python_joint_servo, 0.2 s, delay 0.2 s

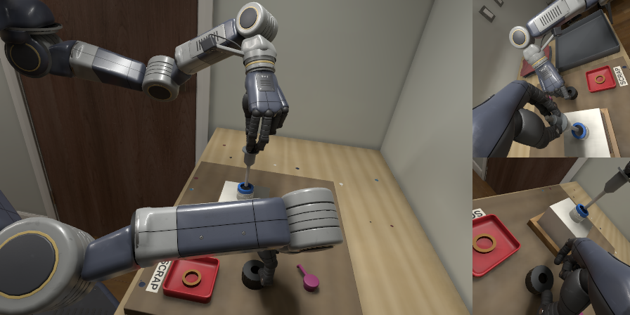R joints 25 73 -56 36 90 -94 -87, 605 -200 67, -1 0 -100, -7 100 0, 29, tips 16 17 107, 16 77 107, 6 44 74, -10 40 66, -22 39 59. L joints -2 84 -35 44 69 -95 -41, 594 -42 241, -2 2 -100, -17 99 2, 9, tips 15 -33 125, 24 -57 126, 7 -57 125, -10 -43 56, -22 -42 51. Torso joints 515. Base. Camera 500 -583 514, 10 86 -49, 99 -7 8
right.servo_j([0.441, 1.281, -0.972, 0.630, 1.564, -1.645, -1.521])
right.gripper.move(0.029)
right.move_thumb(0.016, 0.017, 0.107)
right.move_index(0.016, 0.077, 0.107)
right.move_middle(0.006, 0.044, 0.074)
right.move_ring(-0.010, 0.040, 0.066)
right.move_little(-0.022, 0.039, 0.059)
left.servo_j([-0.042, 1.474, -0.619, 0.773, 1.204, -1.654, -0.724])
left.gripper.move(0.009)
left.move_thumb(0.015, -0.033, 0.125)
left.move_index(0.024, -0.057, 0.126)
left.move_middle(0.007, -0.057, 0.125)
left.move_ring(-0.010, -0.043, 0.056)
left.move_little(-0.022, -0.042, 0.051)
torso.move(0.515)
base.move(0.000, 0.000, 0.000)

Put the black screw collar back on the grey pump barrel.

right.servo_j([0.441, 1.282, -0.972, 0.631, 1.564, -1.645, -1.519])
right.move_little(-0.021, 0.039, 0.059)
left.servo_j([-0.011, 1.363, -0.663, 0.841, 1.201, -1.583, -0.739])
left.gripper.move(0.000)
left.move_thumb(0.017, -0.048, 0.121)
left.move_index(0.022, -0.046, 0.122)
left.move_middle(0.006, -0.053, 0.124)
left.move_ring(-0.011, -0.043, 0.056)
